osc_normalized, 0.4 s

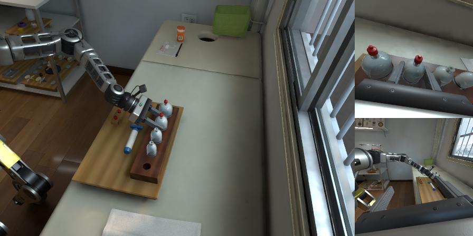R 423 -90 981, -17 98 -7, 95 18 25, 110. L 626 430 762, 85 20 -49, 23 -97 0, 47. Base. Camera 973 -232 1510, -28 66 -69, 90 43 5

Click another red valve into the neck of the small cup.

[0.000, 0.000, 0.000, 0.000, 0.000, 0.000, -1.00, 0.002, 0.000, 0.003, -0.001, -0.007, 0.000, -0.06, 0.000, 0.000, 0.000]
